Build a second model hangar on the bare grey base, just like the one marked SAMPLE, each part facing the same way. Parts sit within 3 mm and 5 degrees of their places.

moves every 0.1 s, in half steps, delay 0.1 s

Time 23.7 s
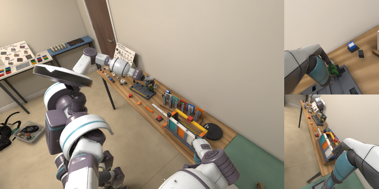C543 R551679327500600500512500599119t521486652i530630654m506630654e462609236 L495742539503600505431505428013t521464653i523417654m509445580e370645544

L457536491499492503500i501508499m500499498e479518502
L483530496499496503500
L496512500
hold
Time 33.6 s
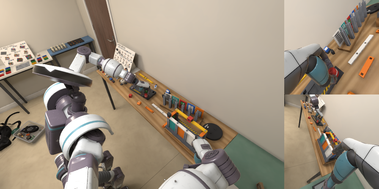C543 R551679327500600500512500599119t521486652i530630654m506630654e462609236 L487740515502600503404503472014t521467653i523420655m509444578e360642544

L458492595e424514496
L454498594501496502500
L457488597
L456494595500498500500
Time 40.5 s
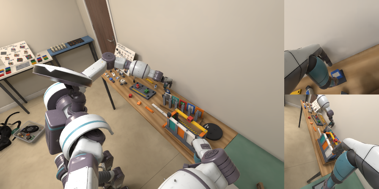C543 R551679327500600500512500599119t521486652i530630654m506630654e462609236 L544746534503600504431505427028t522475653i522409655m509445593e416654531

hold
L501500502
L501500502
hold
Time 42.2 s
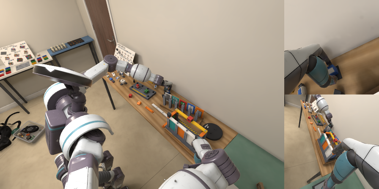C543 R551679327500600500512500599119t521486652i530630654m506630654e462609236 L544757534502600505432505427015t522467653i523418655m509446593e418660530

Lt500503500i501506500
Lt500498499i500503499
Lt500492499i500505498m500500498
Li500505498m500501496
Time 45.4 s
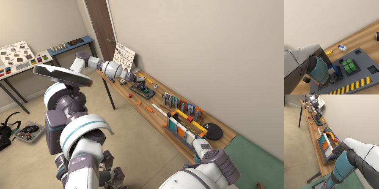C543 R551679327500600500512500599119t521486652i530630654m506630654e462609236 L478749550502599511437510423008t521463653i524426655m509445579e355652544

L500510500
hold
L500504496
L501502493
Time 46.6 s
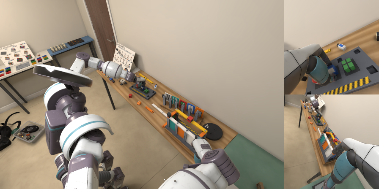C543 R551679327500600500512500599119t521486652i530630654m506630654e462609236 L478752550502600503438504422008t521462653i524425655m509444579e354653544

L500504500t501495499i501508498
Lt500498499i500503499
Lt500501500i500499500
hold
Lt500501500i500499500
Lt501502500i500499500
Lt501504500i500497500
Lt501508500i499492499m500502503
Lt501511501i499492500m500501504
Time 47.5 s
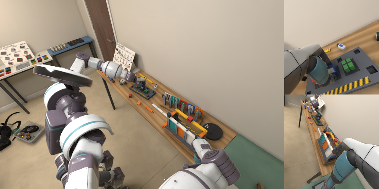C543 R551679327500600500512500599119t521486652i530630654m506630654e462609236 L478752550503600503438504422013t521465653i523420655m509444579e354654544

Lt501510501m500502509
Lt501508501m500501509
Lm500500504
L497498499m500500503e500492500
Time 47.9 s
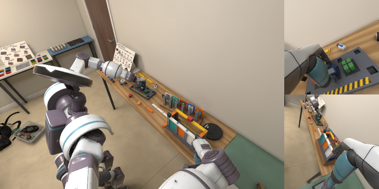C543 R551679327500600500512500599119t521486652i530630654m506630654e462609236 L478752550503600503438504422019t522470653i523414655m509446589e354654544

L497474499t500507501m500500503e491482500
L502446495m500500503e493476499
L518430481t500497500m500499503e506468499
L533432461t500494500
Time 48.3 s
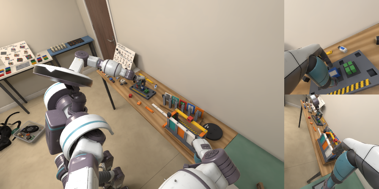C543 R551679327500600500512500599119t521486652i530630654m506630654e462609236 L479745550503600503438504422026t522476654i523414655m509446591e353650544

L555446441501498502500
L568466425e582482499
L573474418e592482495
L576472419e594484492
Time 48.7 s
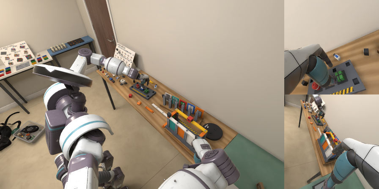C543 R551679327500600500512500599119t521486652i530630654m506630654e462609236 L493733534502600504439504421020t522470654i523414655m509446593e369645544

L573472418500498500500e601486486
L569476418e596488484
L572466420e596478475
L574470420e599480472
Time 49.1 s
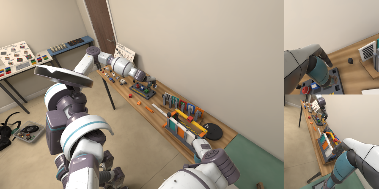C543 R551679327500600500512500599119t521486652i530630654m506630654e462610237 L506728518502600504440504420020t522470654i523414655m509446593e384643542

L575472417502498499500e599484468
L568486416e600494463
L575462422502500499500
L563486425
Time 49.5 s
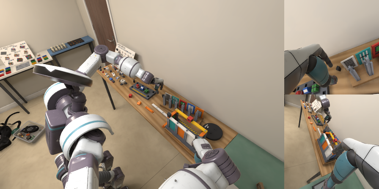C543 R551679327500600500512500599119t521486652i530630654m506630654e462609236 L524721499502600504440505420020t522470654i523414655m509446593e410638533

L550504443500500500500e568506466
L529526468e546510476
L511526486e518514492
Le506506498
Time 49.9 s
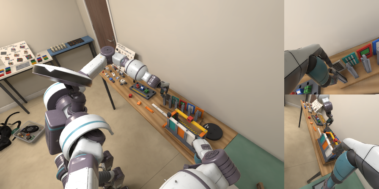C543 R552679327500600500512500599119t521486652i530630654m506630654e462609236 L531724490502600505441505420020t522470654i523414655m509446593e420640527

hold
hold
hold
hold
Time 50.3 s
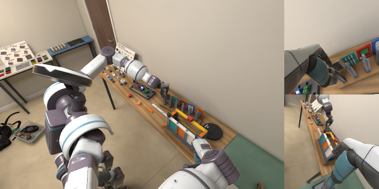C543 R551679327500600500512500599119t521486652i530630654m506630654e462609236 L531724490502600505440505420020t522470654i523414655m509446593e420640528

L500514500
L500528500
L498534501
L498530501
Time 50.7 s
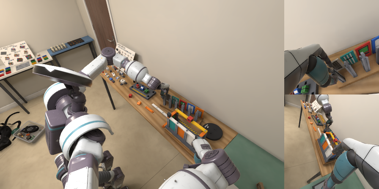C543 R551679327500600500512500599119t521486652i530630654m506630654e462609236 L531728490502600504440505420020t522470654i523414655m509446593e421642528

L498520501
L500508500
hold
hold
Lt499496500i500505500
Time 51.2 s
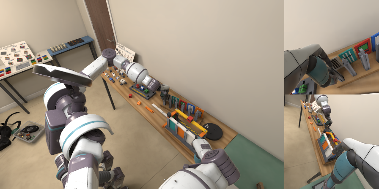C543 R551679327500600500512500599119t521486652i530630654m506630654e462609236 L531731490502600504440505420020t522470654i523414655m509446593e421644528

L500500500t500494500i501506500
Li501507500
Lt500495500i501507500
Lt500495500i501506500
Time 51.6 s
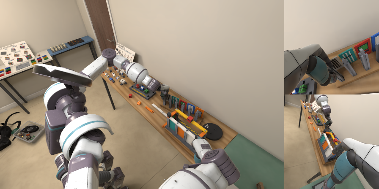C543 R551679327500600500512500599119t521486652i530630654m506630654e462609236 L531731490502600504440505420010t522464654i524422655m509446593e421644528

Lt500495500i501506500
Lt500494500i501506500
Lt500496499i500505499m500500499
Lt500493497i500508497m500500497
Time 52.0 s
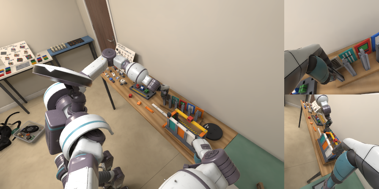C543 R551679327500600500512500599119t521486652i530630654m506630654e462609236 L531731490502600504440505420005t522461654i524425656m509445593e421644528

Lt501489496i502511496m500501496
L500488500m500500496
L500464500t501487497i502512497m500500496e497474499
L493448514i501512496m500500496
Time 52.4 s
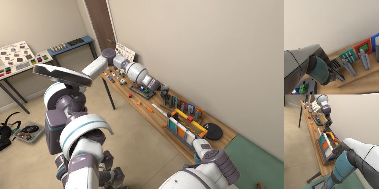C543 R551679328500600500512500599119t521486652i530630654m506630654e462609236 L531728490502600505440505420004t521461653i525427655m509446588e421642528

L480448539t501487497m500500496
L467464565500502500500t501491498i501509497m500500496e438480529
L459482581t501494498i501505498m500500496e424488535
L453494588498504501500t502493498e418498536
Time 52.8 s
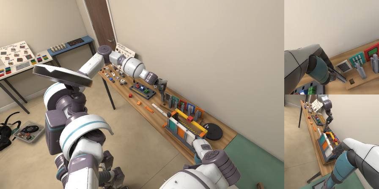C543 R551679327500600500512500599119t521486652i530630654m506630654e462609236 L526720500502600505440505420004t521461653i524427655m509446583e413638531

L453496588m500499498e420498531
L454492590500504500500t501492498i501508498e420494526
L453494588t501491498i501509498m500499499e419496524
L452502586500502500500t501492498i501508498e425510522
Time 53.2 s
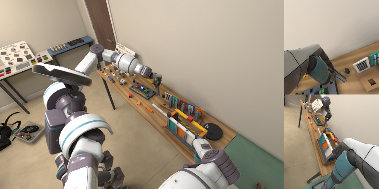C543 R551679327500600500512500599119t521486652i530630654m506630654e462609236 L515720521502600504437504422005t521461653i524426655m509445581e392637539

L457496586500502500500t501491498i501509498m500500499e425504518
Re500496500 L463508571500502500500t501492498i501508498m500500499
L479526542t501491498i501509497m500500499e468510507
L487542516t502490498i502510497e491516504
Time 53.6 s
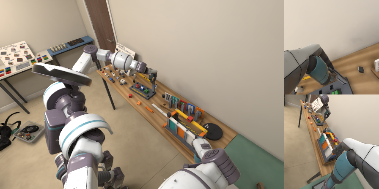C543 R551679327500600500512500599119t521486652i530630654m506630654e462608236 L507720535502600504436504423005t521461653i524426655m509444580e381638542

Lt502489497i502511496e500502500
Lt502489497i501509497m500500499
Lt501493498i500505498
L500500500m500500501
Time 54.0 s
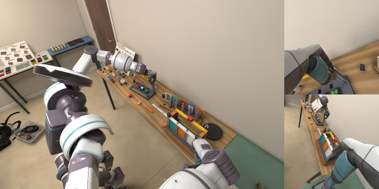C543 R551679327500600500512500599119t521486652i530630654m506630654e462609236 L507724536502600504436505423005t521460653i524426655m509444579e380641542

L498504501502500499500i501506499m500500502
L498506501503498497500
L498506501503498497500
L498506501
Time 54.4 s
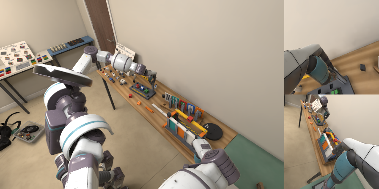C543 R551679327500600500512500599119t521486652i530630654m506630654e462609236 L507724537504600506437507423005t521460653i524425656m509444580e379641542

L498510501i501509498
L498514501t502492499i502510497
L498516501t502491498i502511496m500500499
Lt502490498i502512496
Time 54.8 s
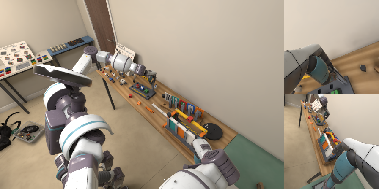C543 R551679327500600500512500599119t521486652i530630654m506630654e462609236 L507725537504600506437508423004t522460653i524426655m509444580e379642542

Lt501489497i501513496
Lt502488497m500500499
Li502513496
L500506500
L500496500
L500492500
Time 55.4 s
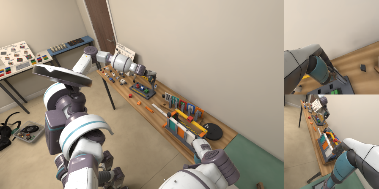C543 R551679327500600500512500599119t521486652i530630654m506630654e462609236 L507725537504600506437507423004t522460653i524426655m509444579e379642542

Lt502490498i502512497
L500496500t501493498i501508498
Lt501494498i501506498m500500501
hold
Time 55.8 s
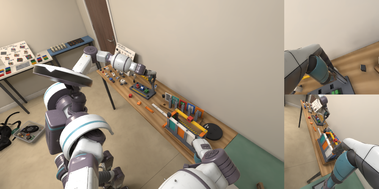C543 R551679327500600500512500599119t521486652i530630654m506630654e462609236 L507724537504600506437507423005t522461654i524426655m509444579e379642543

L499500498502502499500m500500502
L499500498504504498500
L497502499503504497500
hold
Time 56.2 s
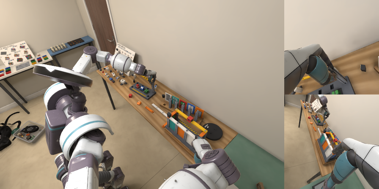C543 R551679327500600500512500599119t521486652i530630654m506630654e462609236 L507724537505600508436509424005t522461653i524426655m509444581e378642543

L500506500
L502510499
L500510500
hold
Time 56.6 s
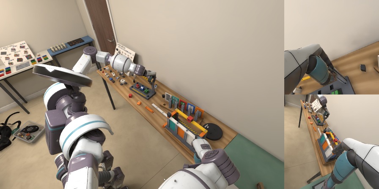C543 R551679327500600500512500599119t521486652i530630654m506630654e462609236 L506725537506600508436510424005t522461653i524426655m509444581e378643543

hold
hold
hold
L502508499501500502500e508496499
L502516499e508496499
